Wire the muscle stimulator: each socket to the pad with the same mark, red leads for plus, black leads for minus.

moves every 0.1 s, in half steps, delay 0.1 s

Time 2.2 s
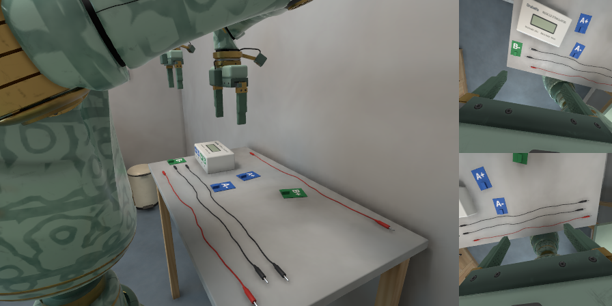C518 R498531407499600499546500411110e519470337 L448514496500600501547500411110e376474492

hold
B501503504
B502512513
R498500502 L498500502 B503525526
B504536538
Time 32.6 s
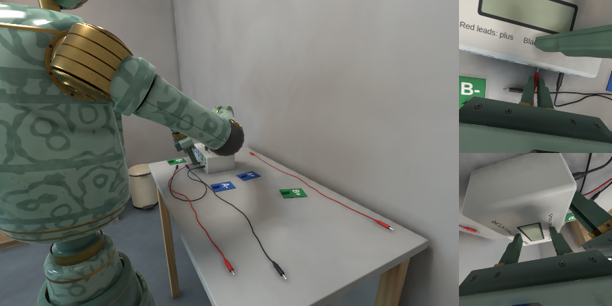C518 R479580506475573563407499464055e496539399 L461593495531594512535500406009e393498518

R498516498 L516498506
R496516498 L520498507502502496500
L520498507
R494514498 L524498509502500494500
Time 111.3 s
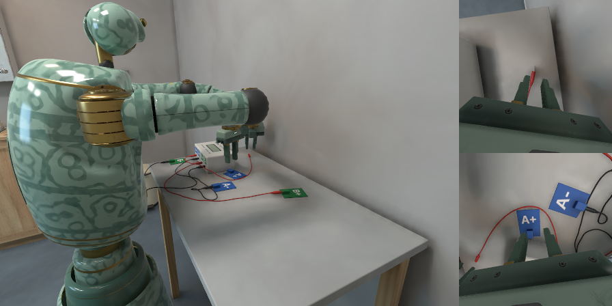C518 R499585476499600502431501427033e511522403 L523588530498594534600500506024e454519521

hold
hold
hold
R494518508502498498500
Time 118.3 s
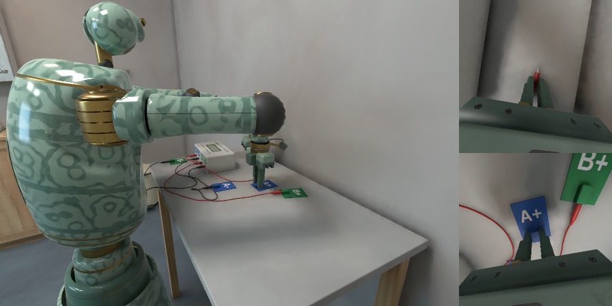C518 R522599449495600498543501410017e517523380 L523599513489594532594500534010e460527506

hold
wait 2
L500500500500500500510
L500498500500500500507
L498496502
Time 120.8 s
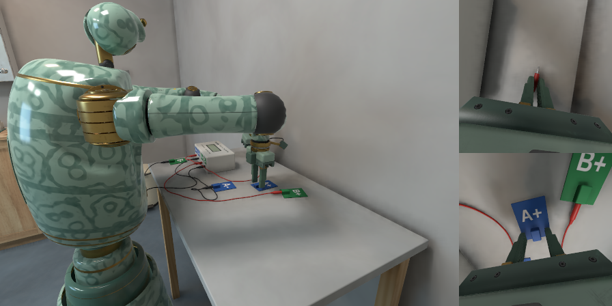C518 R522597449495600498543501410038e517521380 L523595513489594533595499533009e460524509

R515438464500502502500 L493434464498536500500
R526440443502508504500 L493434460498538502500
R536456433502514506500 L495434458500538502500
R532478445504522510500 L493442456500538500500
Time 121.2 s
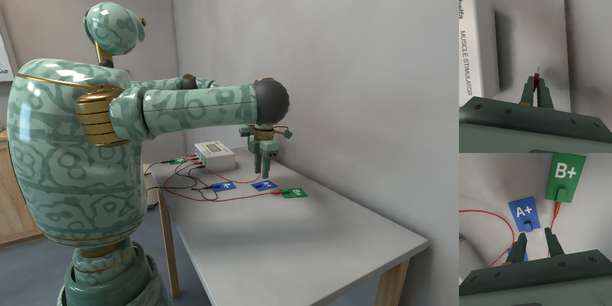C518 R525586443494600499541502409038e517515373 L522581507498594534600499509009e457512514

R519492471507536518500 L491454456500540500500
R504500496507546522497 L487470452500540500500
R500504506507550524500 L482484446500540500500
R502504508509550524500 L478500443500538502500e496498506
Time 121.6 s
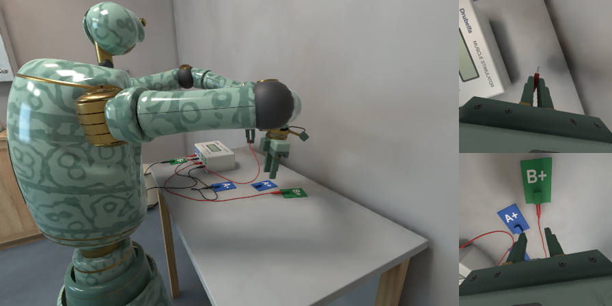C518 R529583436483598506518509402035e517516364 L520571497508594534598499480009e455503515

R502502510511550524500 L476514439498538502500
R502504510509548524500 L474526437498538500500
R504504512509548524500 L472530437500540500500
R504504514509550524497 L472534435500540500500
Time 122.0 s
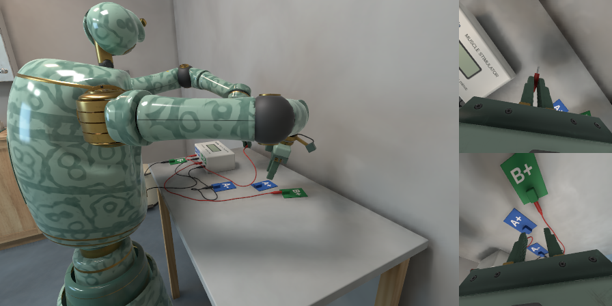C518 R530584438471594520480514403035e516522361 L515574485516594530589500454009e455504516

R504506514509550522500 L472536435500540500500
R506506514509550522497 L474536437500538500500
R506504514511550524500 L472538437500538502500
R506504514511550524500 L472538439498538502500
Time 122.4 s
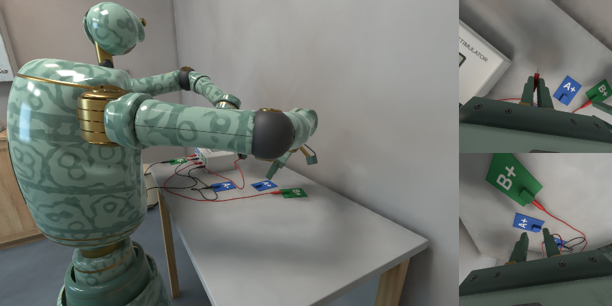C518 R531585440466588534449513415030e515528357 L510580473524594526574500433009e456506514

R506506514511550524500 L474538439498538500500
R506504514509548522500 L478532447500534500500
R508504512509546522500 L481528459500528500500
R506502510506534516497 L487518472500518500500
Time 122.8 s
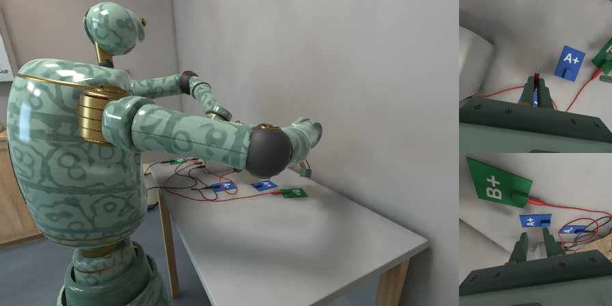C518 R533586444468578554418506443030e513534352 L505589459529594517551500414009e459511510

L494508488
R498498502500504502500
R498498500500500500500 L498498500498500500500
hold
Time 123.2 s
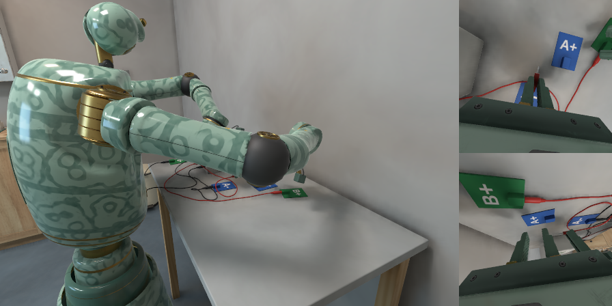C518 R534587445472574561410501457027e512536350 L503591456531594515544500410009e459512509

L500498500500500500500
hold
hold
hold
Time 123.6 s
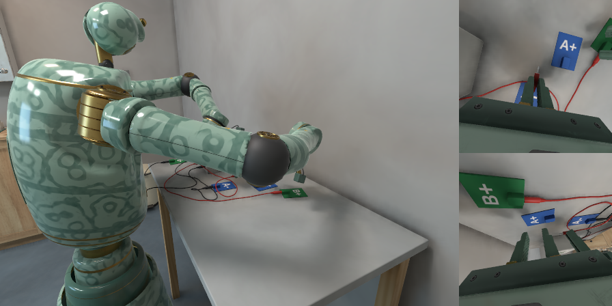C518 R534587445472574561410501457027e512536350 L503591456531594514544500410009e459512509

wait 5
R498514500
R498526500500500502500
R498522500
hold
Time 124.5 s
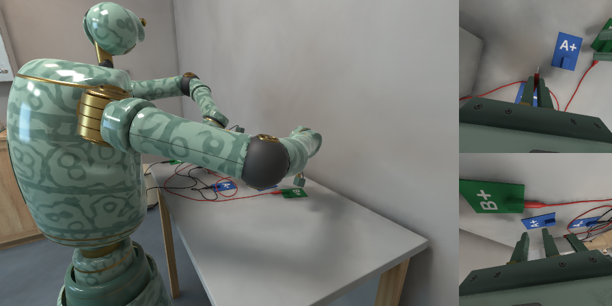C518 R533589445471574560410500457027e512538350 L503591456531594514544500410009e459512509

hold
hold
R491502518 L507508474
R483506539498500498500 L516516447
R477514547 L520520431
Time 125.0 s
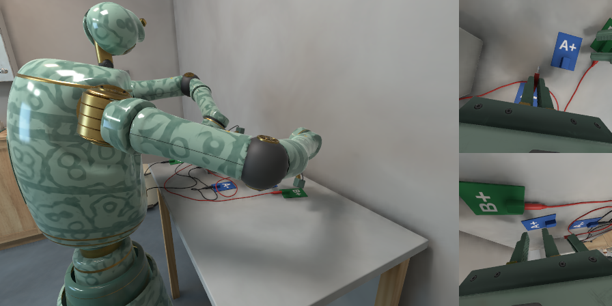C518 R533591445471574561410500457027e512538351 L503591455531594514544500410009e460512508

R479520543 L520520435
R485528528500502500500 L521520459500502498500
R494530510 L522516487
R500528500 L518510503
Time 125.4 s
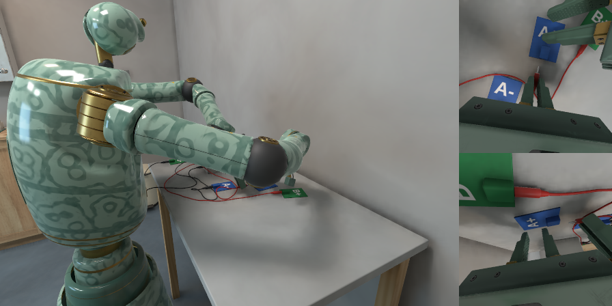C518 R529595455471575560410500457027e513541357 L508596442530594515544500410009e464517495

R500522500 L516504506
R498512500 L516500508
L516498508
L510500506
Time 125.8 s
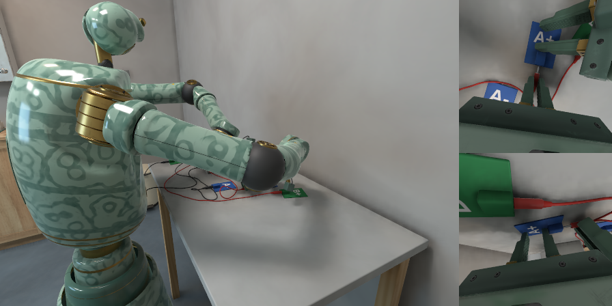C518 R529598455472575560409500457027e513543358 L512598443531594515543500410009e464519495

L506498504
hold
hold
L510498506502500498500
R496510498 L516498508
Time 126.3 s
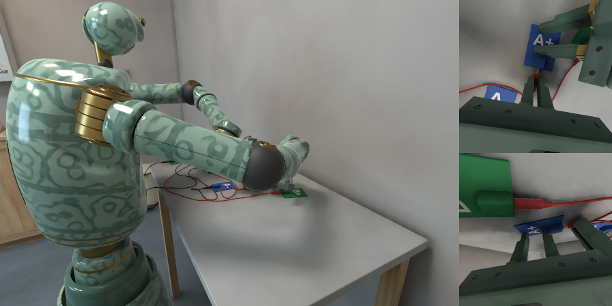C518 R529598455472574561409500458027e512543358 L513598443530594514543500410009e464519495

R494510498 L518498509502500496500
R492510496 L520498511502500494500
L522498513
R492512496 L524496513504500494500
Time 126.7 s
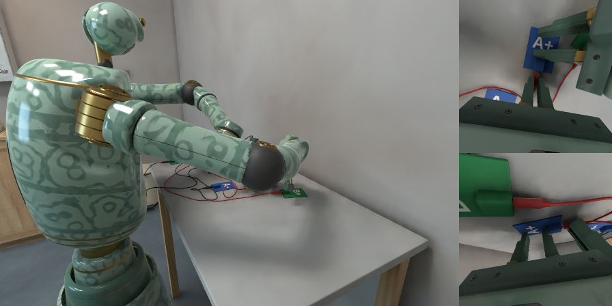C518 R529598455472574561409501458026e512543357 L514598444531594515543500410009e464519494

hold
R490512496
L516496510
hold
R490512496498498502503 L514496510
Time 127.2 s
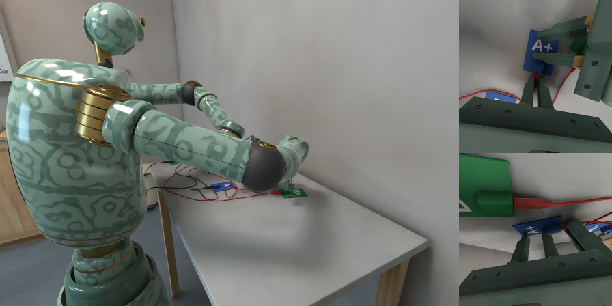C518 R529598455473574561409501458025e512543357 L516598444531594515543501410009e464519494

R492512498 L504498504500498496500
R496512498 L496498500498498500500
L494498498
hold
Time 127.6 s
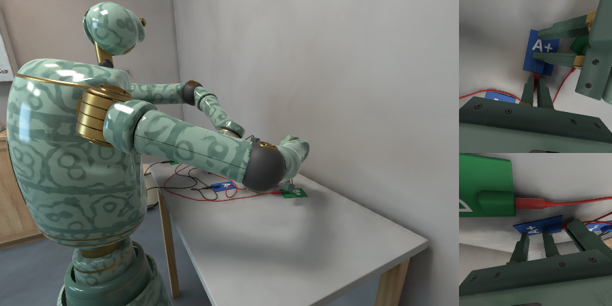C518 R530598455472574561409501458028e512543358 L516598444531594515543500410009e464519494

hold
hold
hold
L496498498500500500513
hold
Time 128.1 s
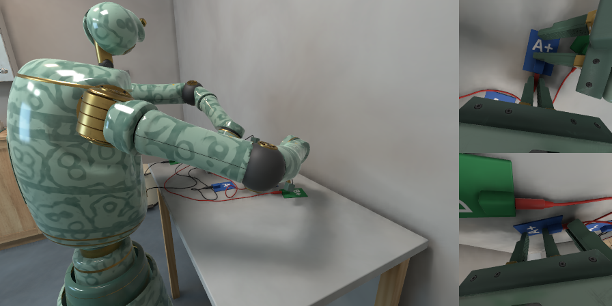C518 R529598455472574561409500458028e512543358 L516598444531594515543500410009e464519494

hold
hold
R498500498 L498496500
R500480498 L496486500
R506456490 L492468496
